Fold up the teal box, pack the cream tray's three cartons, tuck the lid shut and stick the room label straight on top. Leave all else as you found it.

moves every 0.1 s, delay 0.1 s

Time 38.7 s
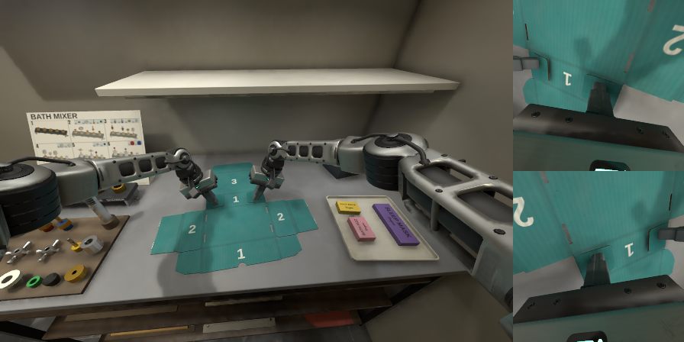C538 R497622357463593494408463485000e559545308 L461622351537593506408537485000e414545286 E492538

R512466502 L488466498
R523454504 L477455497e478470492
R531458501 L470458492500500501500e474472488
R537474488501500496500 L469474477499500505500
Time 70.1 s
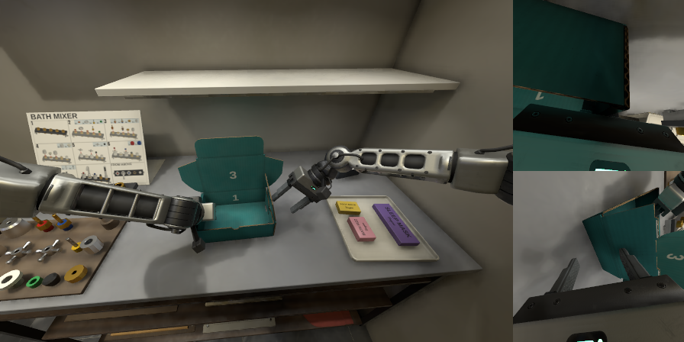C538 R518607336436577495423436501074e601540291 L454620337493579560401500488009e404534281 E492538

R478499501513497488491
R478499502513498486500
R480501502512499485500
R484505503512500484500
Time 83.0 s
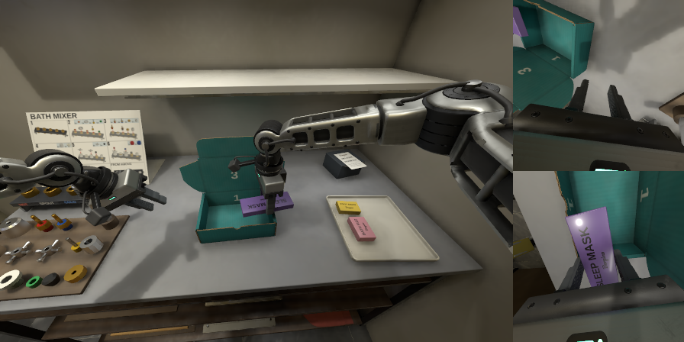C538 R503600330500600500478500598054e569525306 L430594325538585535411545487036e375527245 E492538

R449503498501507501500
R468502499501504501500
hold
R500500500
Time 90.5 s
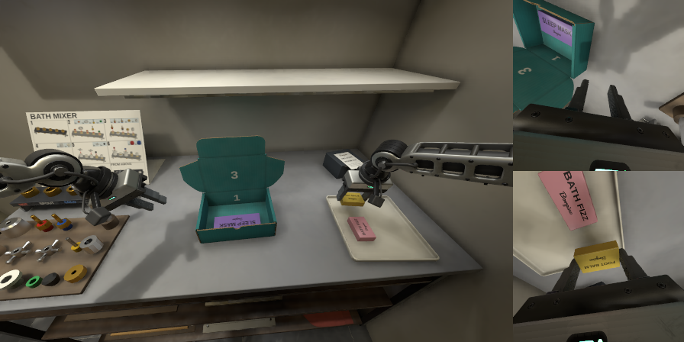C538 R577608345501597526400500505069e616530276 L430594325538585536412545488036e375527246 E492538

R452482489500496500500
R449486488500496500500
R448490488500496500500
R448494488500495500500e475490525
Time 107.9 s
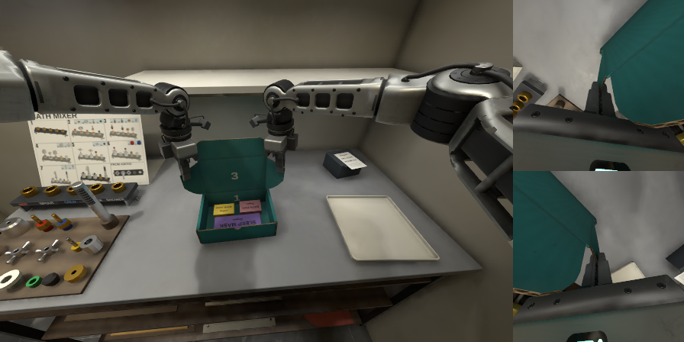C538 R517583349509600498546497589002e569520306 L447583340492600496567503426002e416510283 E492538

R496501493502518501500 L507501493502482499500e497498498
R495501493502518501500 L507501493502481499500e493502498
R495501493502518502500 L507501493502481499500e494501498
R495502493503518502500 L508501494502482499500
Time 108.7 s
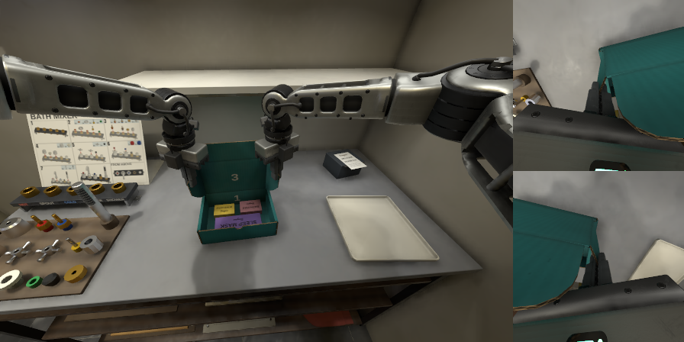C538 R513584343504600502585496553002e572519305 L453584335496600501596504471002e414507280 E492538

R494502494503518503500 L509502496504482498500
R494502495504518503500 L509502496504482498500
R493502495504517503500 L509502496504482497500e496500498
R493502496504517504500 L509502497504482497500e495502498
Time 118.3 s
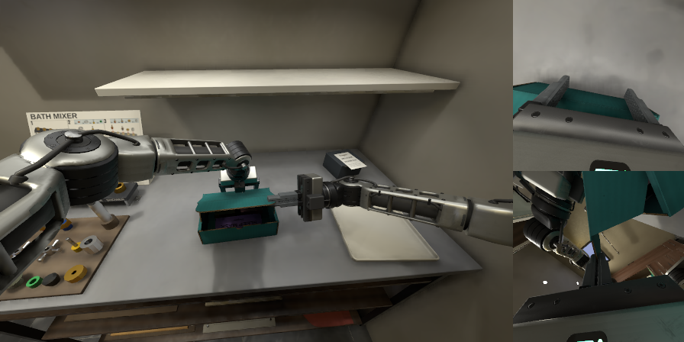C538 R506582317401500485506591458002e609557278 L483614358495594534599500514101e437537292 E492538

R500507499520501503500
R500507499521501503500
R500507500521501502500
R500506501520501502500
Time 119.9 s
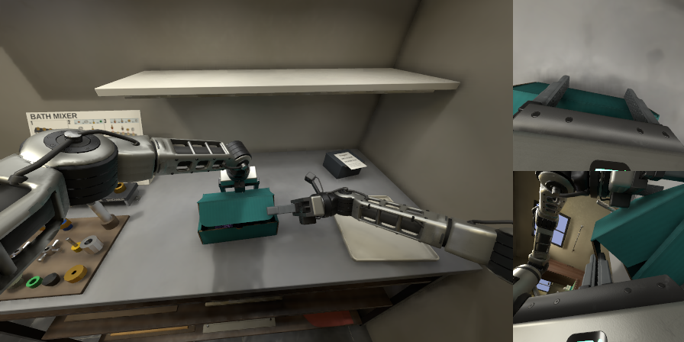C538 R506593319401500485490575565002e605569275 L483614358495594534599500514101e437537292 E492538

R499504505518501502512
R499503503512501501500
hold
hold
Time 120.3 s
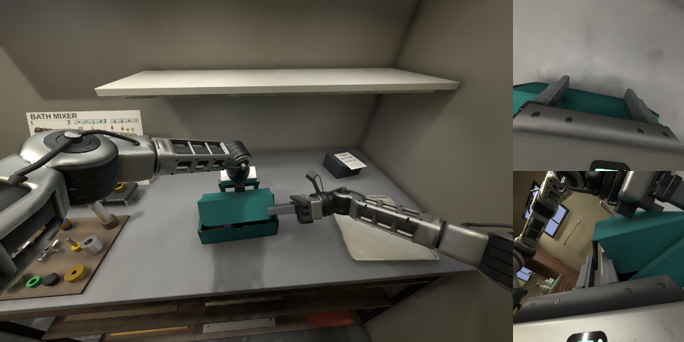C538 R505594320401500485488560580015e604571275 L483614358495594534599500514101e437537292 E492538

R500501500498500500507
R500499499491500499500
R500497497484500498508
R501495496481500497500
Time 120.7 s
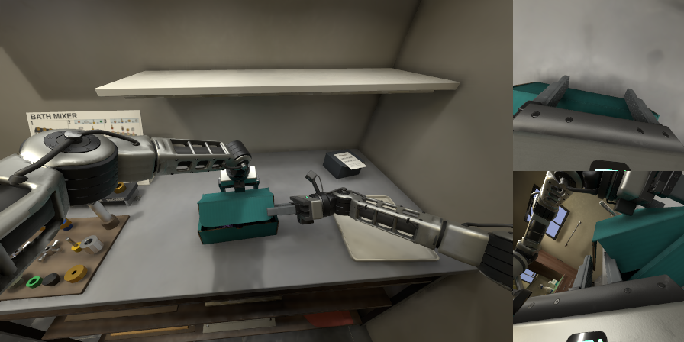C538 R505593319401500485488566575029e604571275 L483614358495594534599500515101e437537292 E492538

R501495496482500497514e506490501
R501493495488500498500
R502493496
R509494497
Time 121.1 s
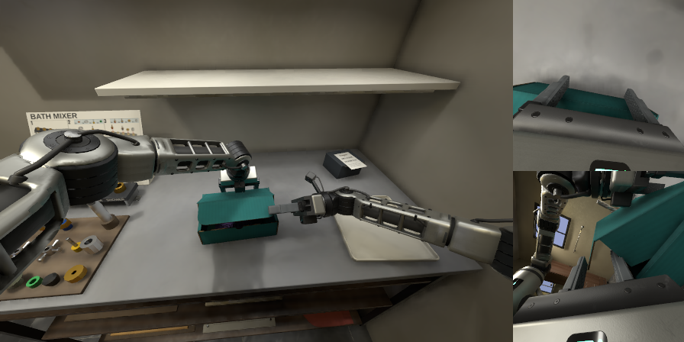C538 R506591317401500485491580559044e606568275 L484614358495594534599500515101e437537292 E492538

R518496500
R526498503
R528497504501501500478
R517490502505503497500
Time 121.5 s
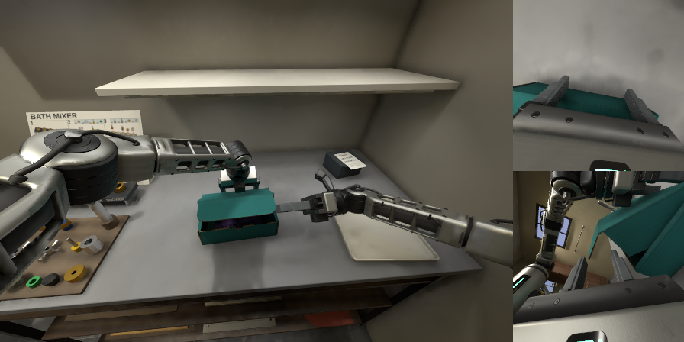C538 R514589318401500486492580559044e610565273 L483614358495594534599500514101e437537292 E492538

R505482501508506494460
R498477501510507493460
R496479501510507493460
R486487499507505496468
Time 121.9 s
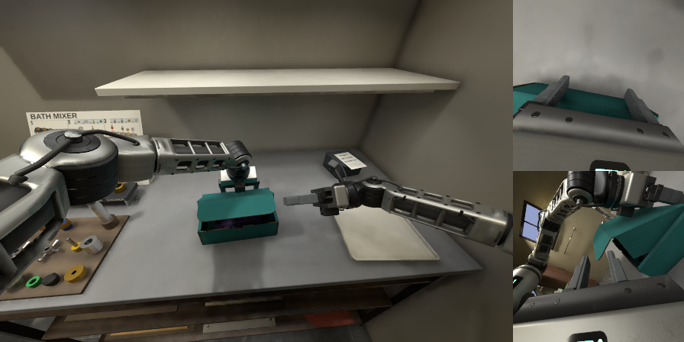C538 R516582318401510495503573569017e615558269 L483614358495594534599500514101e437537292 E492538

R476496497
R471501496500500500500
R473501497
R483500498
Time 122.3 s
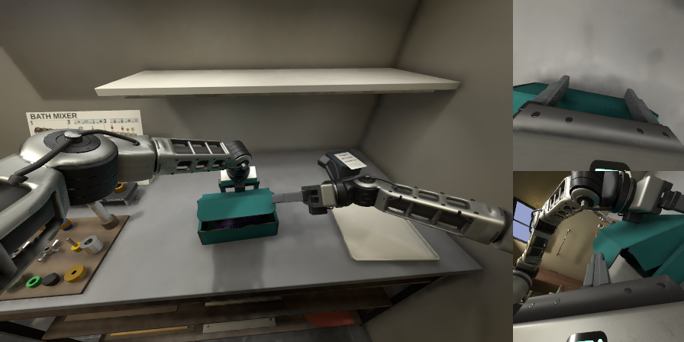C538 R507580317401512498507569572000e614558270 L483614358495594534599500514101e437537292 E492538

hold
hold
hold
R499508498501500500500
R497514496503500500500
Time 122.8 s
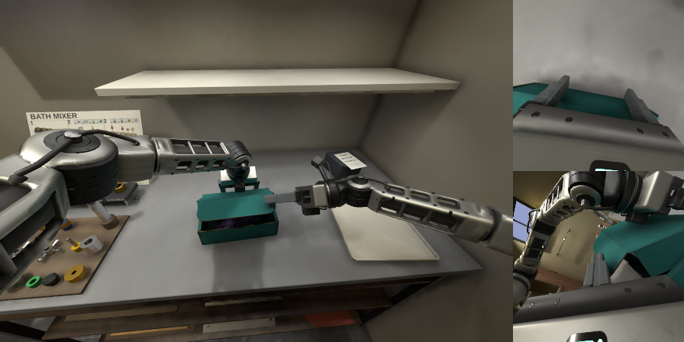C538 R504580317401512498507569572000e613559273 L483614358495594534599500514101e437537292 E492538

R497514497507500501500
R499511500509500501500
R500510501510500501500e498506499
R500510501511500502500e498506499
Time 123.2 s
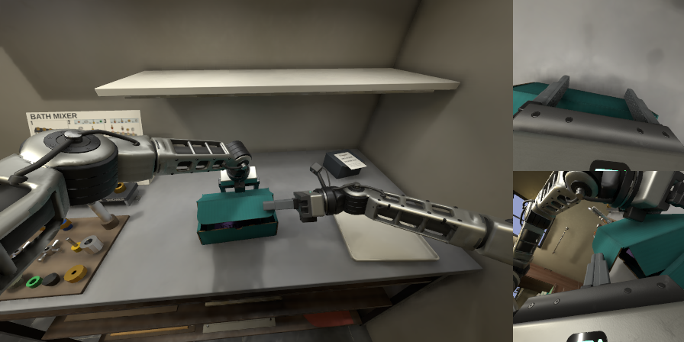C538 R503585316401511499506563577000e612563271 L483614358495594534599500514101e437537292 E492538

R499511504514500502500e496511497 L500500500
R499513507517500502500e493515497
R499513509518500502500
R499511510517501502500
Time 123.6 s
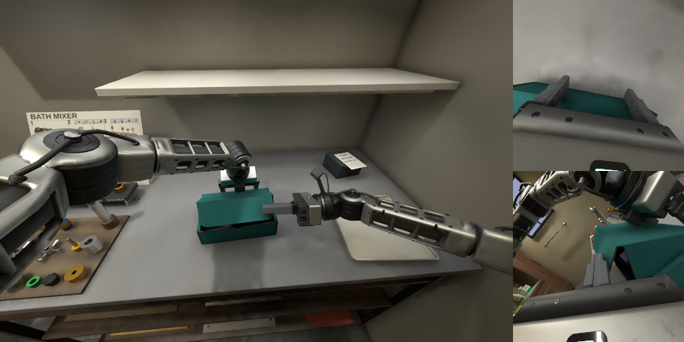C538 R503589317400508500504546589000e610567271 L483614358495594534599500515101e437537292 E492538

R499508511515501502500
R499506510513501502500
R499504509511501501500
R499503507509501501500
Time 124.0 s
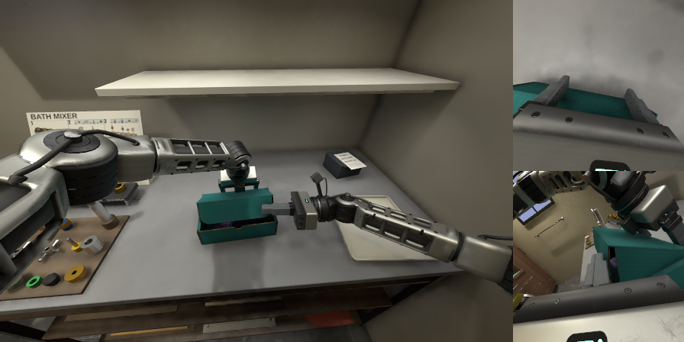C538 R502593320400504502503526597000e607573270 L483614358495594534599500515101e437537292 E492538

R500505503506500500500 L500503501501500500500
R500509499503500500500 L500505502502500500500
R500511498503501500500 L500506502503501501500
R500511498504501500500 L500506502503501501500
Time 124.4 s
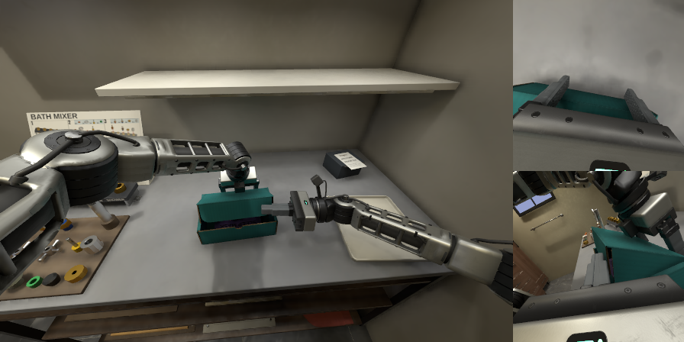C538 R502595321400503502502516599000e605575270 L483614358495593535599499515101e437537293 E492538

R500511498504501500500 L500506501503500501500
R500512498504500501500 L500507502503500501500
R500512499504500501500 L500506502503501501500
R500510500503500500500 L500506501502501501500
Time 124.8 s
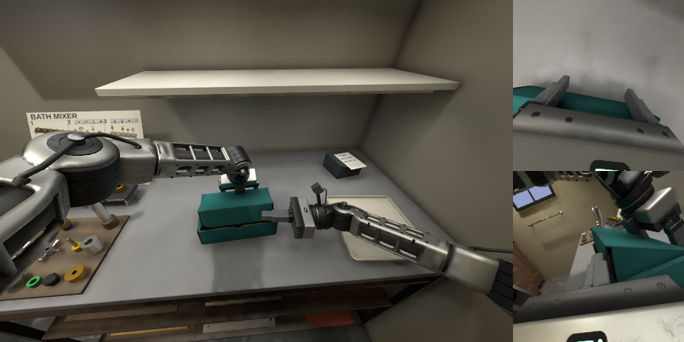C538 R502600320400501503503510599000e604578267 L483616360495592540599499515101e437537293 E492538

R500507500 L500505500
R500503501
R500501502500501500500
hold
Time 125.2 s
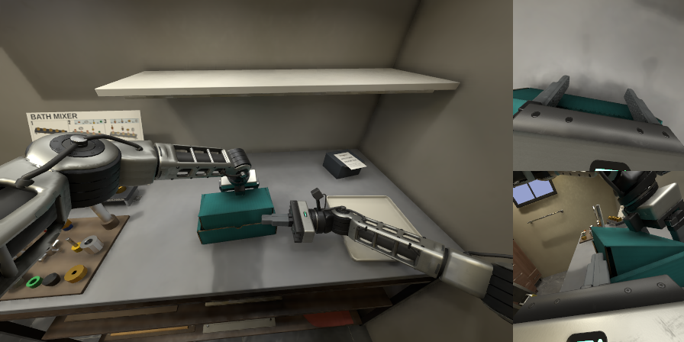C538 R502602319400501502502507600000e603580267 L483617360495591541599499515101e438538292 E492538

hold
R500486492501497498500
R499472485503494497500
R492467494504491497500
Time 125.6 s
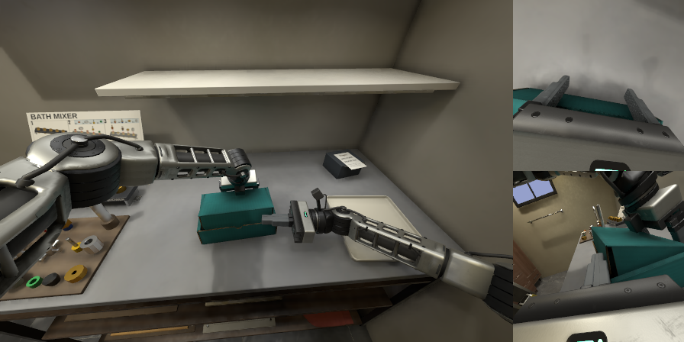C538 R503601318400501501501506600000e604579266 L483617360495591541599499515101e438538292 E492538

R486474509504489497500 L500500500501500501500
R484495520503491497500
R486517521502494498500e474507524
R491530514e478511513
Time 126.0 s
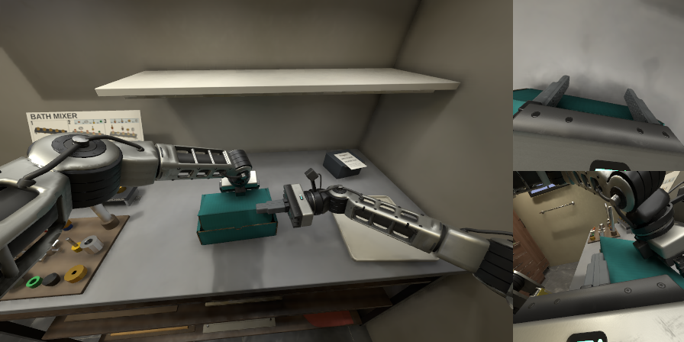C538 R498591320401506488488501599000e602575275 L483617360494591542599500515101e438538292 E492538

R497534513
R498528505 L501503498
R500518501
R500509500
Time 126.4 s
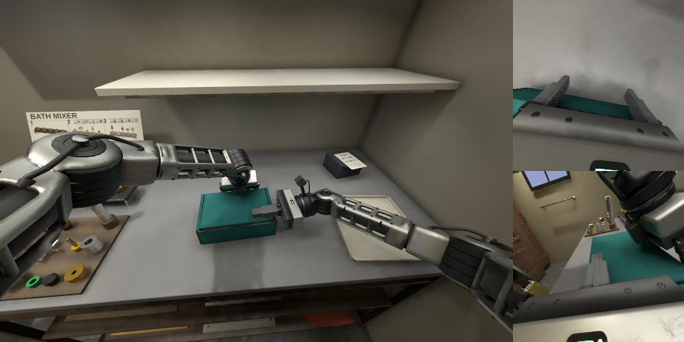C538 R495603324401507485485500599000e594579278 L483617360494591542599500515101e438538292 E492538

R500504500
hold
hold
R511484502498502501500 L499480505
R523468503495504503510 L498461508499500500471
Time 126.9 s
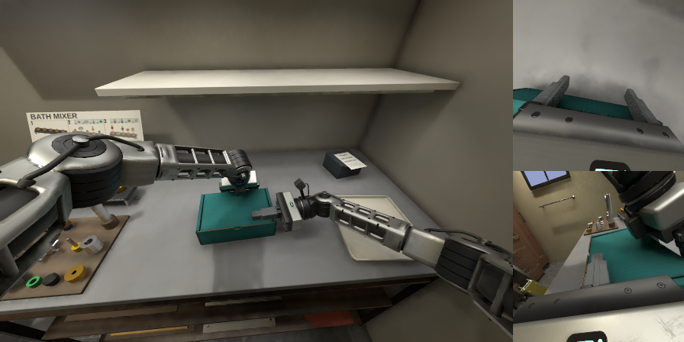C538 R495605324401507485485500599000e593580278 L483617360494591542599500515101e438538293 E492538

R536466503489510508500 L496452503495500499500
R543478503483515512509 L494458494490500498460e493475498
R547485506480518514500 L491461488486500498464e493479498
R548486508479519514504 L492465486485500498500
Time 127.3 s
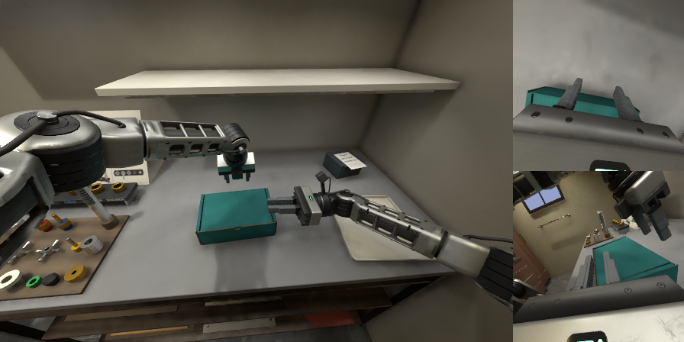C538 R509593325400496499498514599019e605576269 L481600360495594535599500515045e435529292 E492538

R548489511479519514500 L495479490489500498500
R547491515479519515500 L498493496
R547493519480519515500e515490476
R546495521480519515505
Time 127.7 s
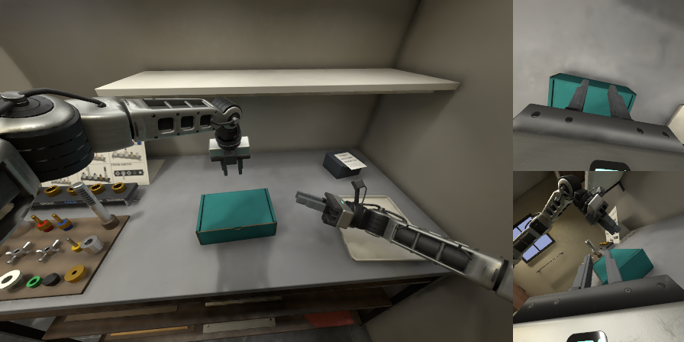C538 R529589330407480530519545587023e614573255 L479590356498598520599499515036e434525291 E492538

R546495522479519514500
R547496521479519514503
R548497521480519515500
R548499521480519515500
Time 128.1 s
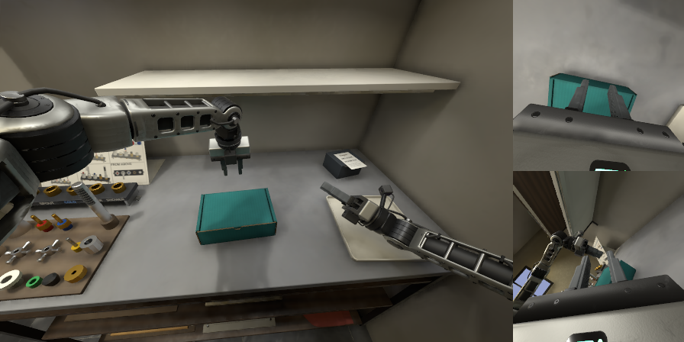C538 R549586339424477561528574562031e620567247 L479590356497598520599500515036e434525291 E492538

R549502521481518514500e507487489
R551506520482517512500
R552509521483516511500
R553512521484515511500
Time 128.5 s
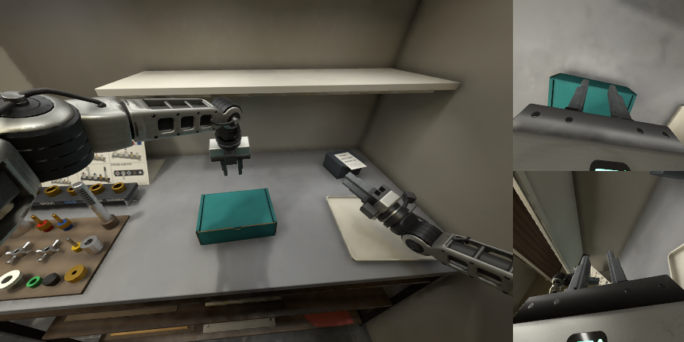C538 R570587347448485584523592531031e623562242 L479591356497598521599500515036e434525291 E492538

R553513520485514511500
R553514520485514511500
R552514519484515510500e502494505
R549513518485514509500
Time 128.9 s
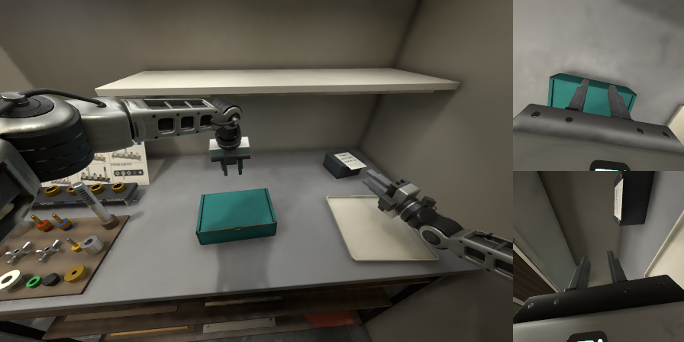C538 R593593356468499595511599505031e624560242 L479591356497598521599500515036e434525291 E492538

R531508511491509506500
hold
R501501500
R499501500500500500500
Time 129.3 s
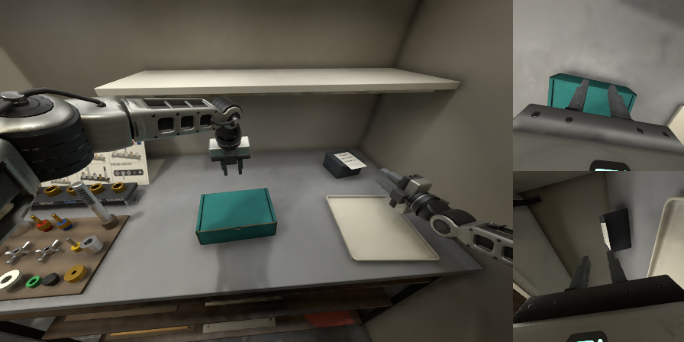C538 R607596361480510597502599490031e624558243 L479590356497598521599500515036e434525291 E492538

hold
R499501502
R498506515e493515510
R495513530e485528522
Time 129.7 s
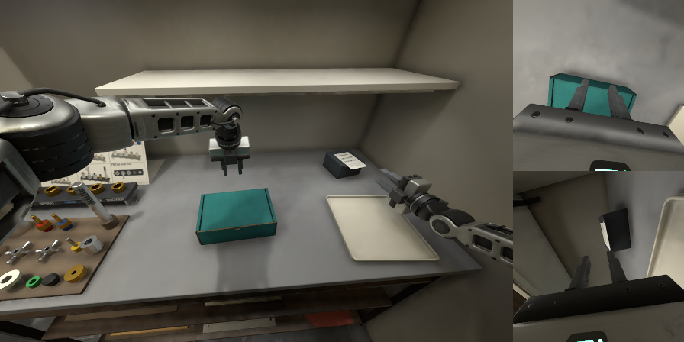C538 R606596361480510597502599490031e624558244 L479590356497598521599500515036e434525291 E492538

R492517538e480529532
R491517539
R493513534
R494508527 L500500500
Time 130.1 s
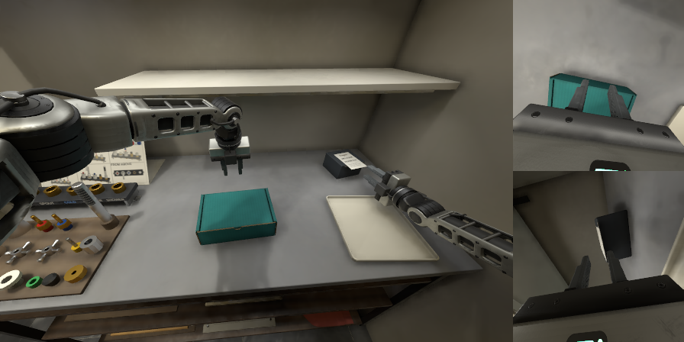C538 R603603376480510597502599490031e616569256 L479590356497598521599500515036e434525291 E492538

R496505522
R496503521
R497502515
hold
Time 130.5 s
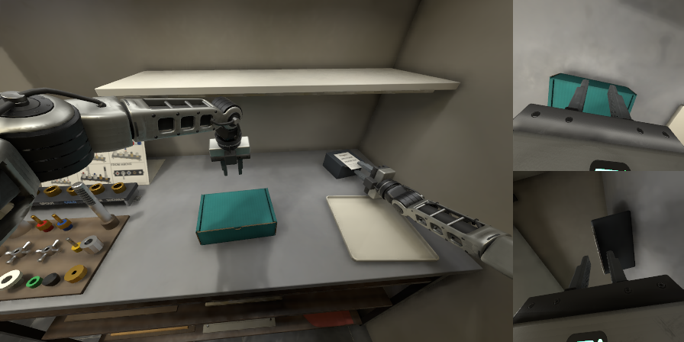C538 R601605386480510597502599490031e610571267 L479590356497598521599500515036e434525291 E492538

hold
R500500499500500500469
hold
hold
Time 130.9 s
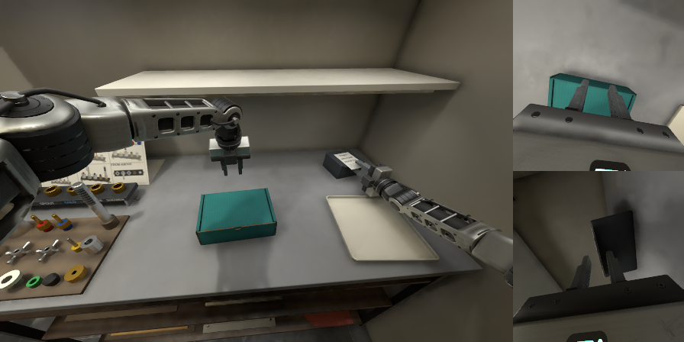C538 R601605388480510597502599490014e609571268 L479590356497598521599500515036e434525291 E492538

hold
hold
hold
hold
hold
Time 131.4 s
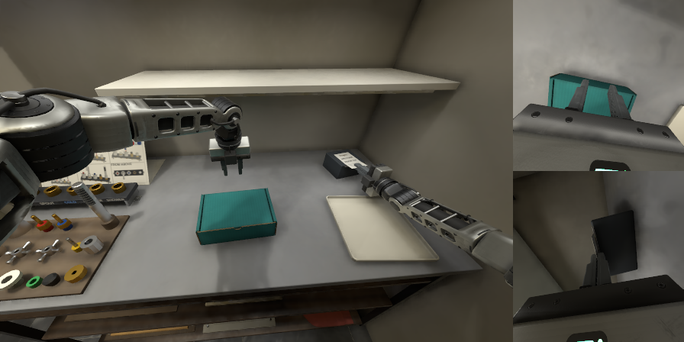C538 R601605388480510597502600490000e609571268 L479590356497598521599500515036e434525291 E492538

hold
Re498506498
Re496510496
R500501500e495510496
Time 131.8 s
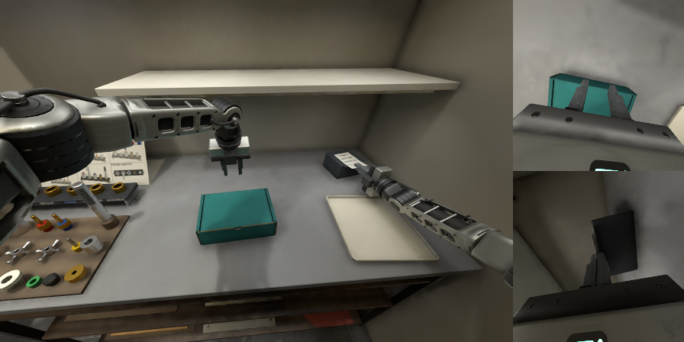C538 R601605388480510597502600490000e609572268 L479590356497598521599500515036e434525291 E492538

Re495509497
Re495509497
Re495509497
Re495508498
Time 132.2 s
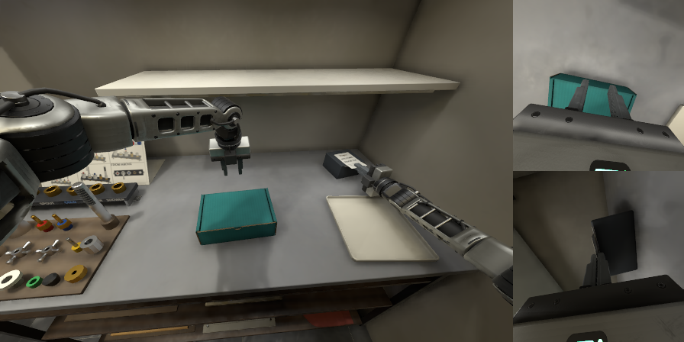C538 R601605388480510597502600490000e607576266 L479590356497598521599500515036e434525291 E492538

Re495508498
Re494508498
R501500499e496507497
R502494492e505501490
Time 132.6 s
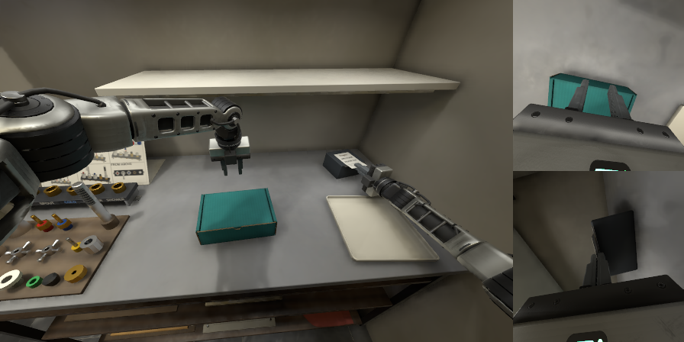C538 R601605388480510597502600490000e604580265 L479590356497598521599500515036e434525291 E492538

R504488485e514496482
R505483482e517492480
R505483481e517490479
R506478473e521486470
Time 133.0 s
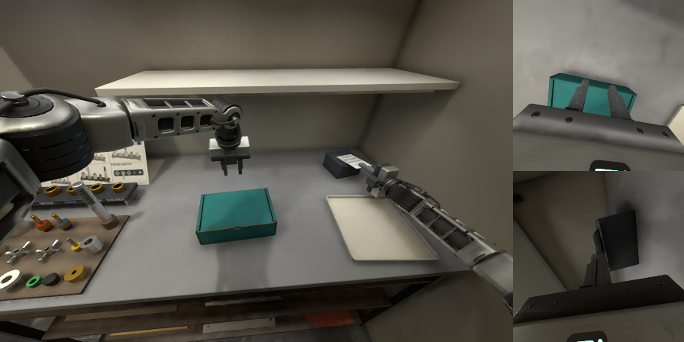C538 R602601383480510597502599490000e608579259 L479590356497598521599500515036e434525292 E492538

R502474465e522484463
R484477466499500500500e516489465
R467485472
R457491478500501500500
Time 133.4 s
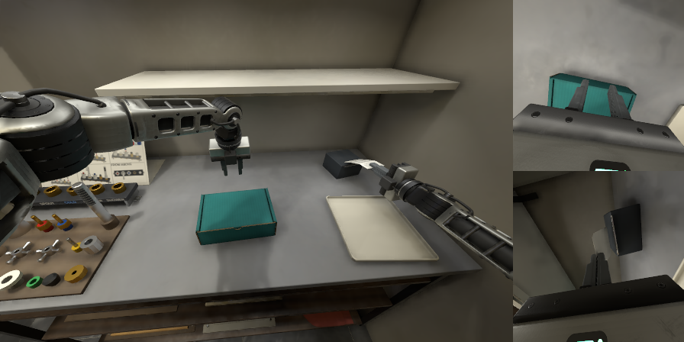C538 R601592370480511597502599489000e617573245 L479590356497598521599500515036e434525292 E492538

R454494482499502499500
R452495483499502499500e492513493
R452496483499501500500
R452497483499501500500
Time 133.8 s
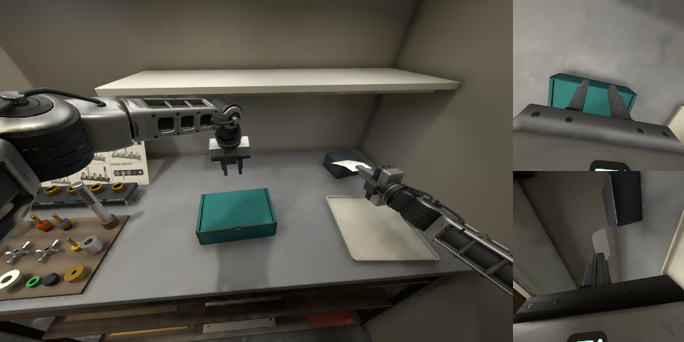C538 R582588361483513598503599488000e616576239 L479590356497598521599500515036e434525291 E492538

R452495483499501500500
R452496483499501500500
R452496483499501499500
R452497483499502499500
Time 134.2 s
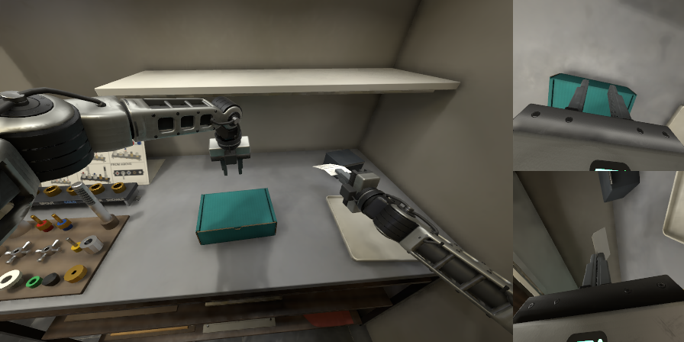C538 R562587353485514598502599486000e610584239 L479590356497598521599500515036e434525291 E492538

R452498483
R452500483499501500500
R452501483499501500500
R452502483499501500500
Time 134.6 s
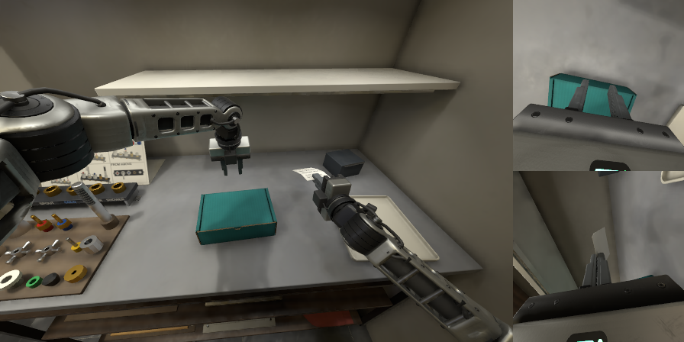C538 R541586346487516598503599484000e597595242 L479590356497598521599500515036e434525291 E492538

R452504483499502500500
R452504482499502500500
R452504482499501499500
R452504483499501499500
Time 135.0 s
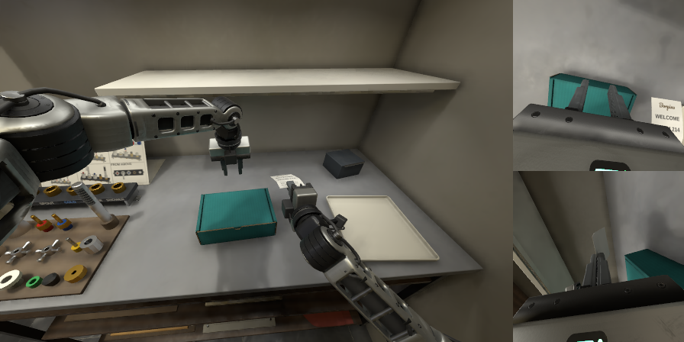C538 R521587338490517598502598483000e578605242 L479590356497598521599500515036e434525291 E492538

R452505483498501500500
R452505483498501500500e463504505
R452504483499502500500e472500518
R453504483499502500500e475497528
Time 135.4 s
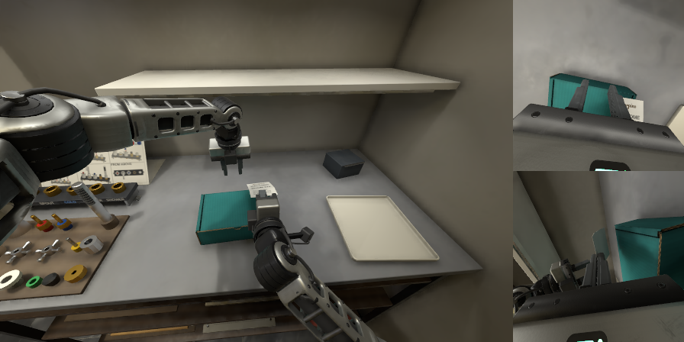C538 R500589331492520598503598480000e560608242 L479590356497598521599500515036e434525291 E492538

R457504484e477495528
R474502490e486496517
hold
R500501500
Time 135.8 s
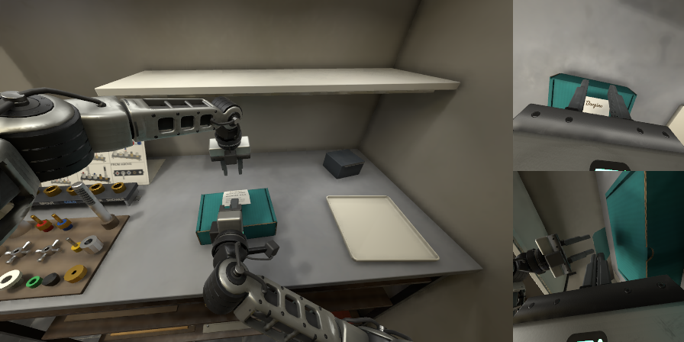C538 R484590325494520598503598480000e551607251 L479590356497598521599500515036e434525291 E492538

hold
hold
R501502500
R501510500
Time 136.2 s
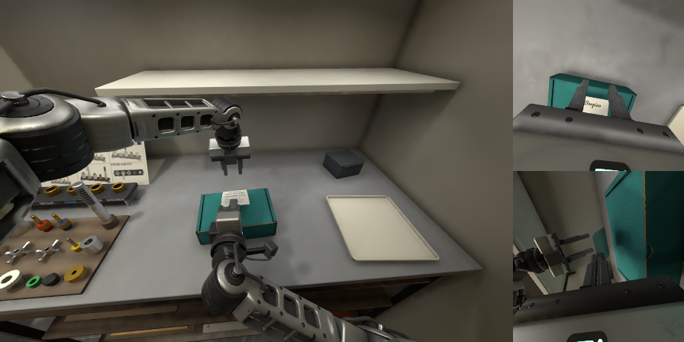C538 R483591325494521598503598480000e551607251 L479590356497598521599500515036e434525291 E492538

R500519500 L500501498499500500492
R500522500 L502507489493500499500
R500520500 L504514480487500498492
R500517500 L504519478486500498500
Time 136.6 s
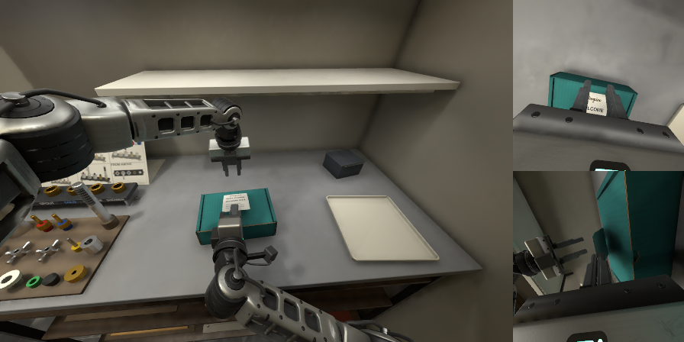C538 R484597325494521598503598480000e553607250 L479591355498599517599500515028e434526292 E492538

R500513499 L504521480488500498500
R500507499 L503523486493500499500
R500503500 L502523492
L500521496
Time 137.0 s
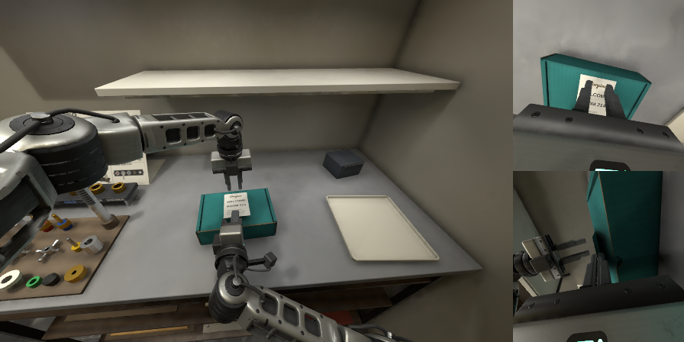C538 R484602324494521598503598480000e554608249 L481600347500600500599500515024e435532292 E492538

L500515499
L500509500
hold
hold
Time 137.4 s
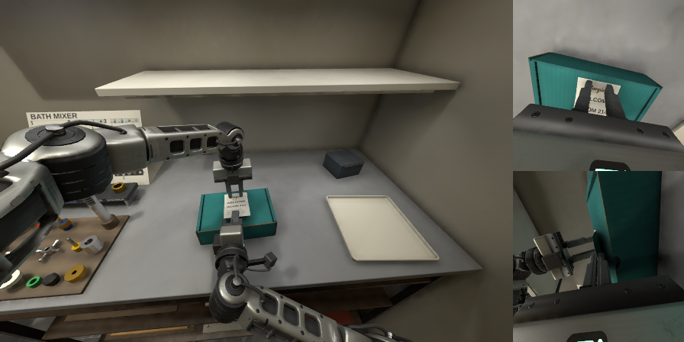C538 R484603325494521598503598480000e554608249 L481606346500600500599500515024e435535292 E492538

R500499500500500500514
R500498500
hold
R500499498
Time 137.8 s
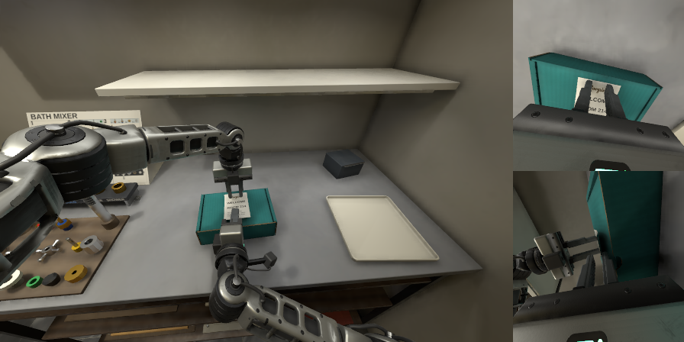C538 R484602325494520598503598480014e554608249 L481606346500600500599500515024e435535292 E492538

R503500492 L500503500500500500500
R506500485e509500500 L500503500501500500500
R508500481e513499504 L500503500502500500500
R508499481e512499502 L500503500502500500500
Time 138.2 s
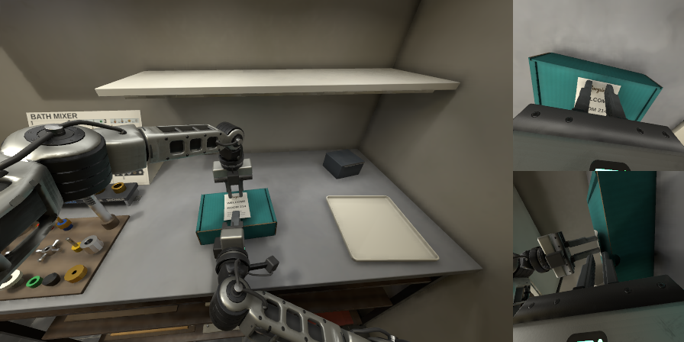C538 R485602321494521598503598480014e556608248 L481606346500600501599500515024e435534292 E492538

R507499481e510499500
R506502483500500500486e510498503 L500503500501500500500
R504518491e509498502 L500503500502500500500
R502532499e507500499 L500503500502500500500
